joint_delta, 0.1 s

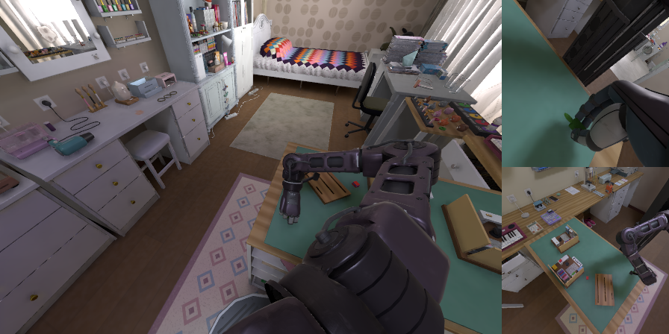R joints 21 85 -51 109 -70 80 60, 248 -336 52, 0 0 -100, -70 72 0, 9, tips 13 26 104, 19 49 105, 6 46 106, -8 34 49, -18 34 44. Torso joints 666. Base. Head -38 46. Camera 113 -53 603, 55 -43 -72, -62 -79 0

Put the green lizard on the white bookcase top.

R499501500500501499499491t500514495i499494498m499491496r500501499l500500499 B499500495
